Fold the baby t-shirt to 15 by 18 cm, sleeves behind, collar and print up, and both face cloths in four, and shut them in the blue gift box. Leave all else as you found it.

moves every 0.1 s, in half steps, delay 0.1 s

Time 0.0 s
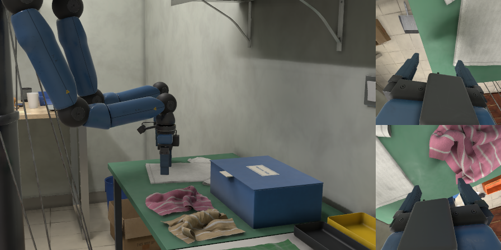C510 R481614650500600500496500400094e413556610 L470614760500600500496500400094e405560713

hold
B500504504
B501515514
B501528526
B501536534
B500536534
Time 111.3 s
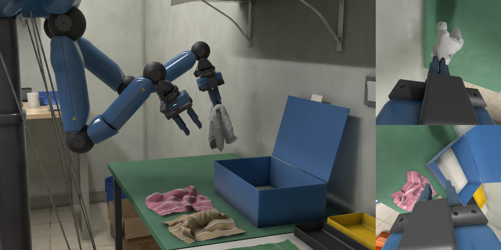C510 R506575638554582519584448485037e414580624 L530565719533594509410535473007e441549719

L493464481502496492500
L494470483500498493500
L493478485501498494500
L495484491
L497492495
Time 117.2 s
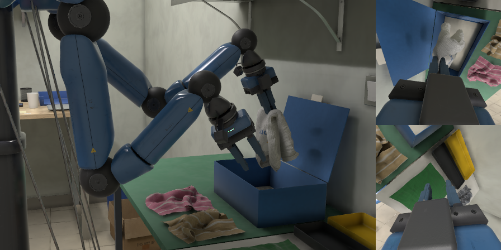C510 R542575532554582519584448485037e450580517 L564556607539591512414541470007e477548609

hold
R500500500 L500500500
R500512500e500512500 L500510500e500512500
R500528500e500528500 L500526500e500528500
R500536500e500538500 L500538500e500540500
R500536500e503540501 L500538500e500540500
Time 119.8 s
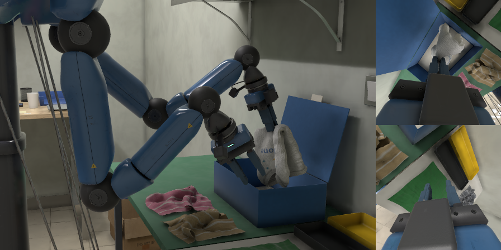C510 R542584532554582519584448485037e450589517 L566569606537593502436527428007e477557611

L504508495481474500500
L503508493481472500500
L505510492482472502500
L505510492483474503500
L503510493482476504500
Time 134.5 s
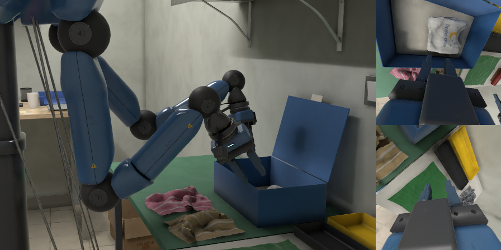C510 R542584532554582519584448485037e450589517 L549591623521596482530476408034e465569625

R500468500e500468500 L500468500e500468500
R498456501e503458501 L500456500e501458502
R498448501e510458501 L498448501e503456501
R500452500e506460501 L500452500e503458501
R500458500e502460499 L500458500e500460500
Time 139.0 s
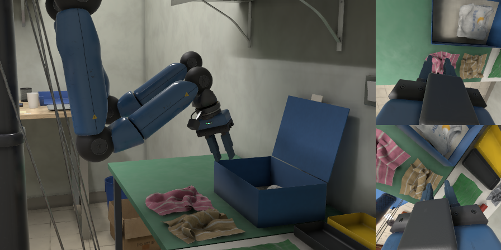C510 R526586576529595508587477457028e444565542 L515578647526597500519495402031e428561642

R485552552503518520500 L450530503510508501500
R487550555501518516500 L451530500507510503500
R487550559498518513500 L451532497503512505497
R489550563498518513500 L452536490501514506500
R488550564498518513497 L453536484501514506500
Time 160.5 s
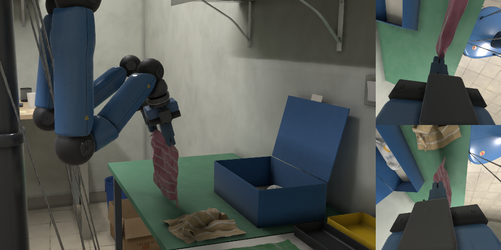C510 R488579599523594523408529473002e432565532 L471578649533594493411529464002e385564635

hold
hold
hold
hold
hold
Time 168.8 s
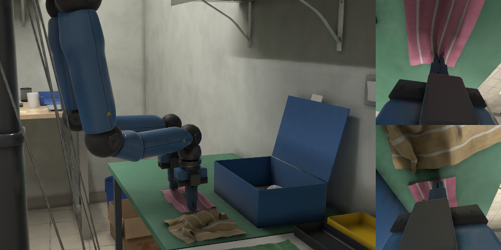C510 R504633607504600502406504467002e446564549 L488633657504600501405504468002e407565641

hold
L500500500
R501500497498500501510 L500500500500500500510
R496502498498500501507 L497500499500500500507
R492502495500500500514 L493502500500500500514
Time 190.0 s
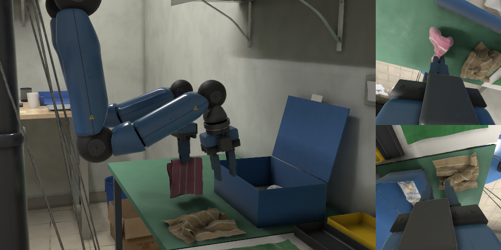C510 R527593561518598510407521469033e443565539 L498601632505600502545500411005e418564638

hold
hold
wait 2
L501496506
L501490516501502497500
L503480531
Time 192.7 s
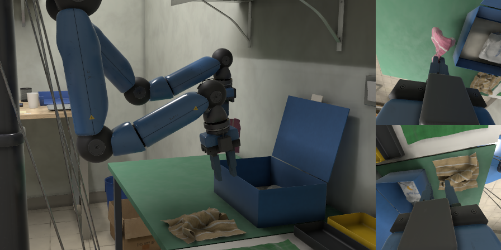C510 R527593561518598510407521469033e443565539 L534576680504599512533510406005e458543654

hold
hold
hold
hold
R500508500e500508500 L500508500e500508500
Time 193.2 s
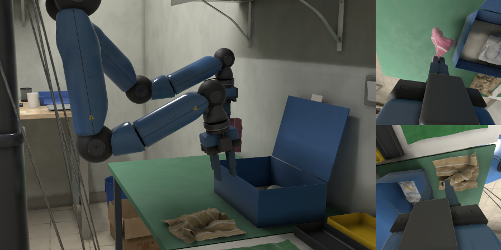C510 R527593561518598510407521469033e443565539 L535575680505599513533511406005e459543654

R500522500e500522500 L499522498e500522500
R500536500e500536500 L499536498e500536500
R500546500e497542499 L500546500e500542500
R500548500e497542499 L500548500e498542501
R500544500e497540499 L500544500e500540500
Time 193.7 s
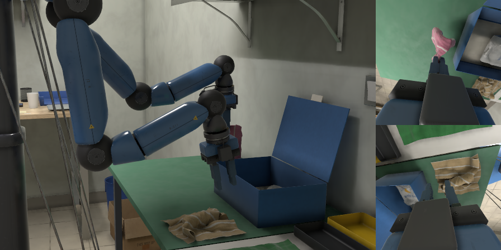C510 R527602561518598510407521469033e443574539 L535585680505599513533511406005e458552654

R499542498e497540499 L500540500e500540500
R499538498e500540500 L500536500e500540500
R498538501e500540500 L500538500e500540500
R500534500e500540500 L500534500e501538502
R500522500e506536501 L500522500e503534501
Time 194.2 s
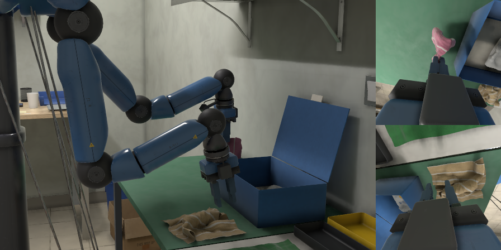C510 R527614561518598510407521469033e443585539 L535596680505599513533511406005e458563654

hold
hold
hold
L497502499
hold
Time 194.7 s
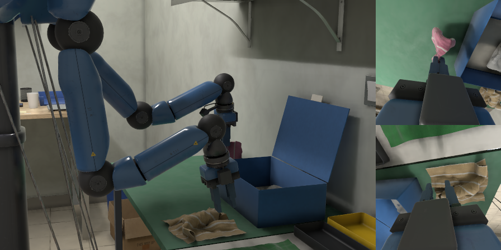C510 R527615561518598510407521469033e443587539 L535598680505599513533511406005e459566654

hold
L501500497
L502498492501500502500
L506496482504500502500
L512496474507500503500
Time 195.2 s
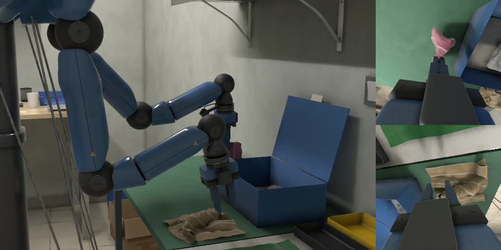C510 R527616561518598510407521469033e443587539 L535598679504599513533511406005e459565653

L515496467509500504500
L517494459512500504500
L518496456513498506500
L517496459512498504500
L515498460512500504500
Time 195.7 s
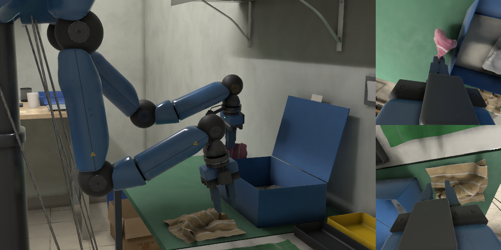C510 R527616561518598510407521469033e443587539 L540597668500597524533522408005e464562646

L514498461512500504500
L515502463510498505500
L513510464510498505500
L511520465510500505500
L510530466510500505500
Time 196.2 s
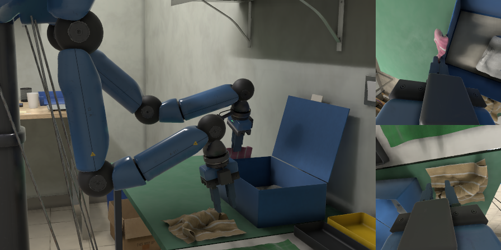C510 R527616561518598510407521469033e443587539 L544598658495594534533534412004e469557638

L511536468508500505500
L510538470507500503500
L508540474
L508540474497500499500
L505540478494500499500
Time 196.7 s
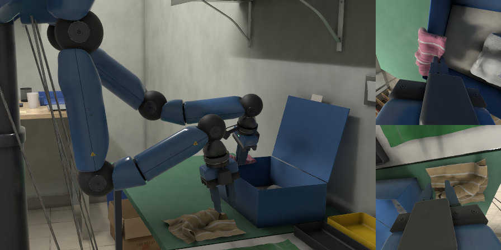C510 R527616561518598510407521469033e443587539 L546609650491591539531540414005e472553633

L504534483
L503526489
L502516492497500499500
L502508496
L500502500
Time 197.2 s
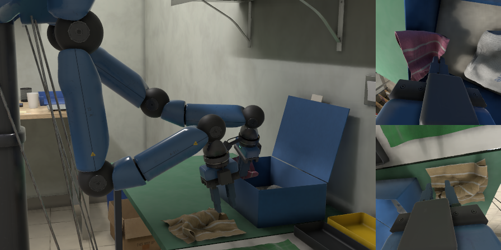C510 R527616561518598510407521469033e443587539 L547616646492593537532537413004e473551632

hold
hold
hold
L501502494499500498500
L502506492
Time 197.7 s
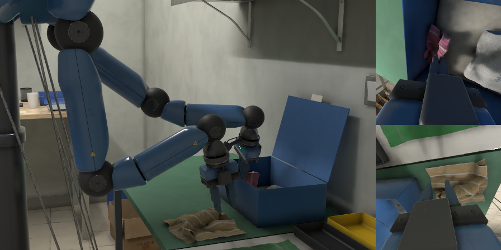C510 R527616561518598510407521469033e443587539 L548617646492593536532537413004e473551632

L505512485494500499500
L506516480492502498500
L507518477491502496500
L507520477491500496500
L505520478491500496500
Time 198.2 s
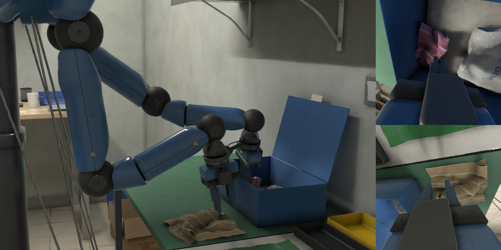C510 R527616561518598510407521469033e443587539 L549621640494595530532530410004e474550631

L505518481491500496500
L504518483491500496500
L505518485488500496500
L503518486488500496500
L503518489491502496500
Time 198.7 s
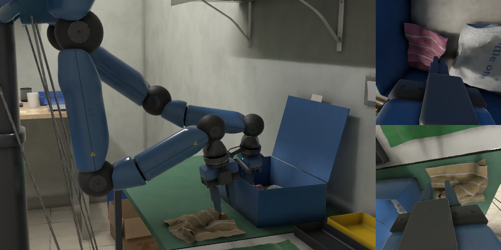C510 R527616561518598510407521469033e443587539 L551627636498598520533520408004e474550632

L500520493491502496500
L501518494491500496500
L501514497492500498500
L500508500494500499500
L498506501
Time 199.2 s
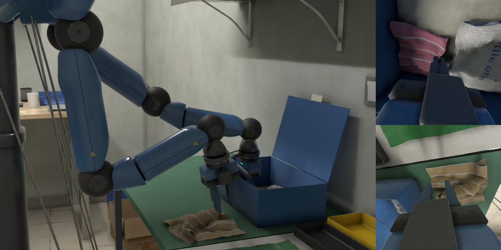C510 R527616561518598510407521469033e443587539 L551630634501599513533512406005e474551633

hold
hold
L499504503
hold
hold
L501502497
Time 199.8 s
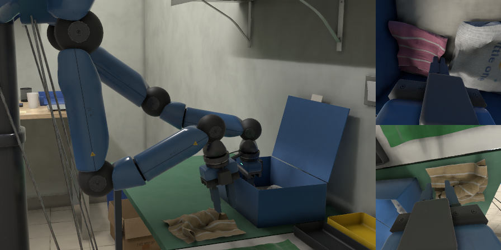C510 R527616561518598510407521469033e443587539 L551631634501599513533512406005e474551633

L505500492
L504500491
L502500492502500499505
hold
L500498500500500500513
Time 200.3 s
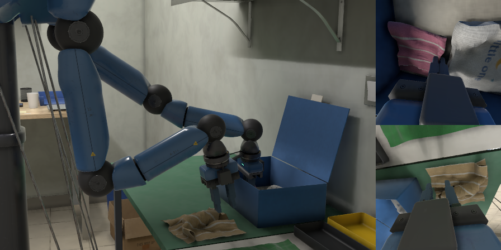C510 R527616561518598510407521469033e443587539 L552631632501599514533513406010e475549632

L499496506
L498492508500500500508
L495490508
L497488507500500500506
L499484506
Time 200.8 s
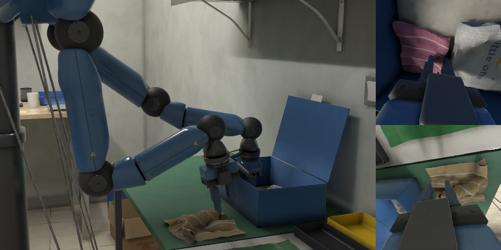C510 R527616561518598510407521469033e443587539 L551629634501599514533513406032e473551633

L499480503
L498478501
L498474501497500499500
L499464503496502498500
L497454502496502498500
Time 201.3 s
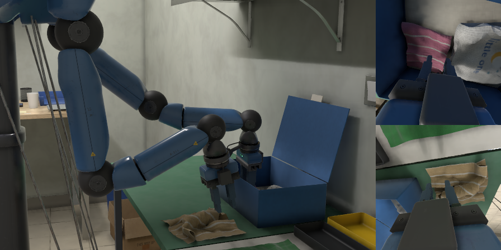C510 R527616561518598510407521469033e443587539 L551622635502599512532511406032e471555634

L496448500496500498500
L497448502498500497500
L495448503500500496500
L491448501500500493500
L487450501502500492500
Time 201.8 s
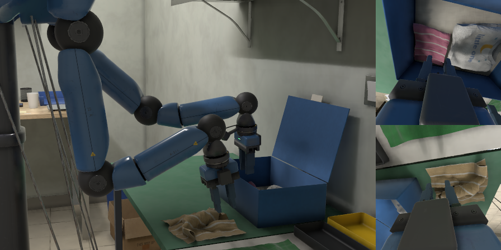C510 R527616561518598510407521469033e443587539 L550607635507599510533508406032e467560635

L485452502501500494500
L487462501500500496500
L491476501501500497500
L496490500502500499500
hold
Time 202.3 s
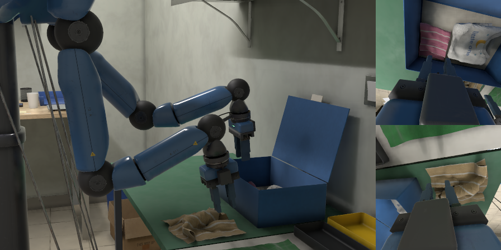C510 R527616561518598510407521469033e443587539 L547598636511599511533507406032e464562635

L500500500
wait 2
R502502499 L497498499500502500500
R504504500498498501500 L493496497500506500500
R509508499496496505500 L487494494502512499500
R511514498495496508500 L480490494503518498500
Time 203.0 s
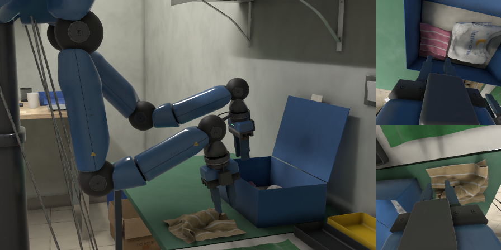C510 R528616561517598510407520468033e445587540 L546598635511599511530507405032e462564635

R512518497495496508500 L473488491502524496500
R512518497495496508500 L469490488502528496500
R512520497495496508500 L466490486503532498500
R512520497494496506500 L464492484503534498500
R511520498494496506500 L464496484505536497500
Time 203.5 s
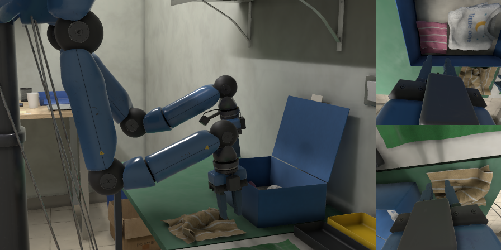C510 R531622560510599506408511463033e451586541 L538595632517598510504510401032e454571634

R509522499495496508500 L464498484505536497500
R511524498495498508500 L466498483503534498500
R511524498495498508500 L465500482503534498500
R510524501497496507500 L465506482504536502500
R506526501497498507500 L462512481505536504500
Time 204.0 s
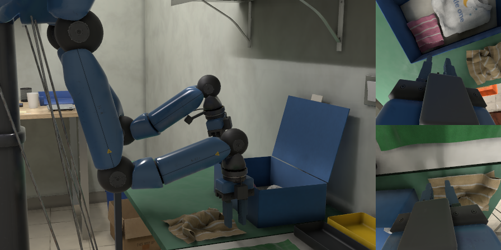C510 R534628560502600501408502460033e457585542 L528595627523597507471514405032e444576633

R503524501 L462520481505534504500
R500522500 L461526479503534505500
R499516498 L463530478504534507500
R500510500500498500497 L466534479504534507500
R497504499 L470534481503536505500
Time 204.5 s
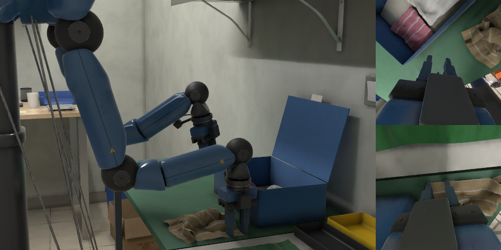C510 R535634560500600500409500459033e458585542 L518602622520598504441516421032e435581633

R497504499500500500494 L475534482505536504500
R496504498 L482534485503534505500
R496504498500500500496 L486534490502534508500
R494504499 L489530490502532508500
R494504499500500500497 L492528491501530506500
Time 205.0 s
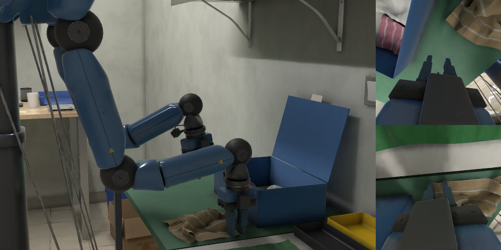C510 R534634560500600500409500459023e457585542 L512611618515599501417514446032e430583633

L494524494501526506500
R496504498500500500497 L495518496501520506500
R493504497 L498510497499512503500
R493504497500500500496 L501506497499506503500
R493504497 L500504500
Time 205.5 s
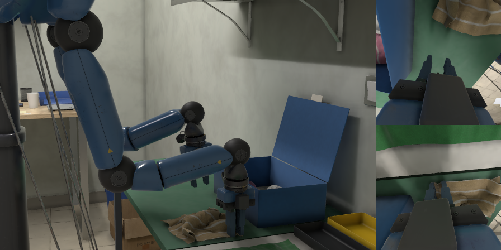C510 R533634559501600500409501459013e455585542 L510616616511599500408510463032e430583633

R496504498501500502497 L500500500500502500500
R493504497
R493504497498500501497
hold
R496504498500500500497
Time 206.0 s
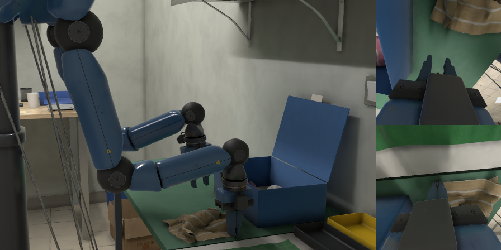C510 R532634559500600500409500459004e455586542 L510617616510599499407509464032e430583633

R493504497
R494504499500500500504
hold
hold
R497504499501500502495
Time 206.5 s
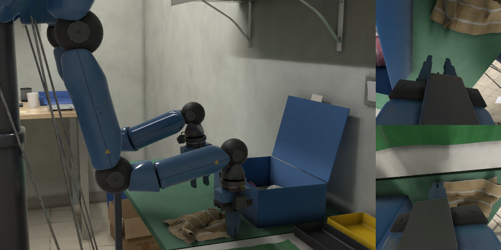C510 R532634559501600500409501459002e454586542 L510617616510599500407509464032e430583633

hold
hold
hold
hold
R499504498
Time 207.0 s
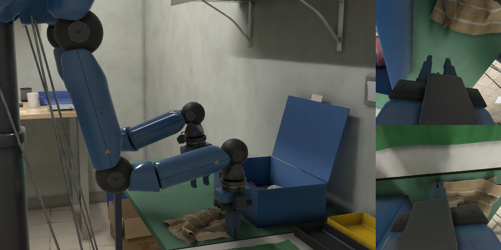C510 R532634559500600501409501459002e454586542 L510617616510599499407509464032e430583633

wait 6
R499498498500502500500
R500488500501502497500
R501474502502502496500
R503462501504502495500
R504456500506502494500
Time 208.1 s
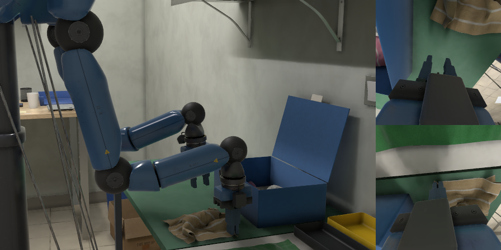C510 R532630559502600502408503460002e454586541 L511617616510599500407509464032e430583633

R504456500507502493500 L500500500
R507458500509504492500
R509458499509504492500
R514458496509504492500
R516458495509506492500
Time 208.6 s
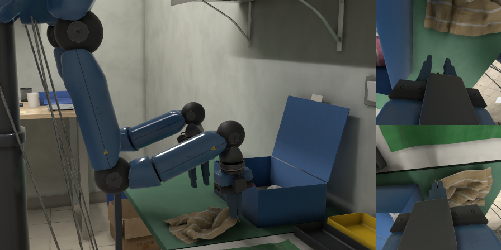C510 R534618558510599509408513463002e454586540 L511617616510599499407509464032e430583633

R516460492509506492500
R518464491509504492500
R515472493507504493500
R511482495
R506492499502500499500
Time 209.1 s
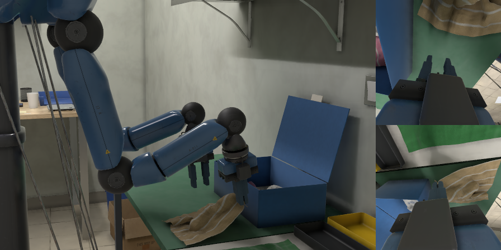C510 R538609556517597516407521469002e457585540 L511617616510599500407509464032e430583633

R500498500502500499500
hold
hold
L504500491
L511500479501500502500
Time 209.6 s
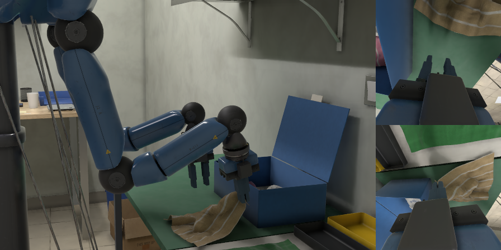C510 R539608556518597517407522469002e457585540 L511617616510599500407509464032e431582633

L521502466500502504500
L528506454500504504500
L531510451500504504500
L527512453500504504500
L523514458500504504500
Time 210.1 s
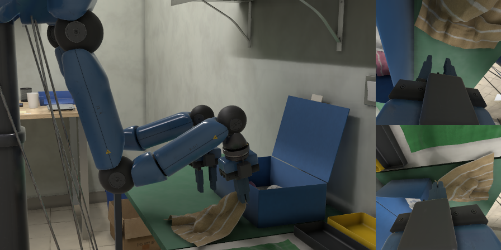C510 R539608556517597517407522469002e456585540 L517619605506600500406506467032e440578627

L520518464500504504500
L519528470499504506500
L518538472499504506500
L513546480
L507546489499502503500
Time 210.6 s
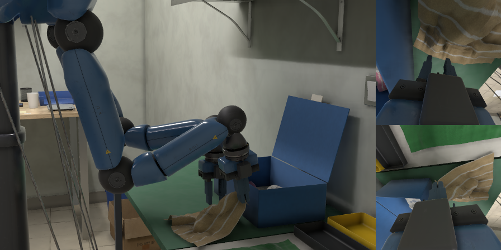C510 R539608556517597517407522469002e456585540 L523627596501600500405501470032e447573623

L502536496
L499524498
R498500501 L494512499
R494500501 L488502500
R489502502 L479500501
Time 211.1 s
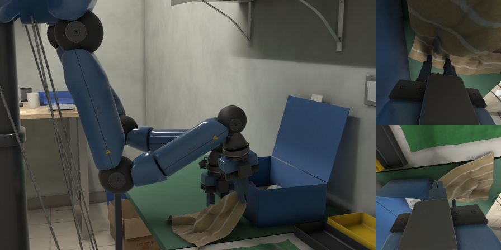C510 R538608557517597517407522469002e456585540 L523634595500600500404500471032e447573623

R485502502 L474500500
R483502503501500502500 L471500499
R483502503 L469502500
R485502502 L471500499
R485502502 L471500499
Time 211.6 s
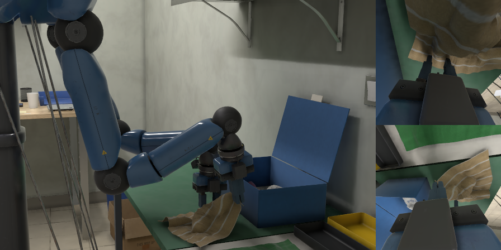C510 R534609557517597517407521469002e452586539 L516634595500600500404500471032e440577624

R485502502501500502500 L471502499
R485502502 L473500498
R487504501 L478500499
R491502501 L486502499
R497500499502500499500 L493502500
